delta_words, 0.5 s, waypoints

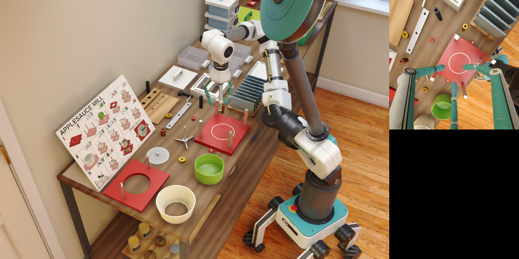R 107 1168 1388, 0 100 2, 89 1 -45, 54, tips 0 -34 200, 29 17 199, -29 17 200. Base. Camera 2119, 0 69 73, 100 0 0

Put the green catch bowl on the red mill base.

R left 26 down 25 near 135 tipnear 1 ccw 21 tipright 1 open 26t500485500i513508500m487508500 B500500500
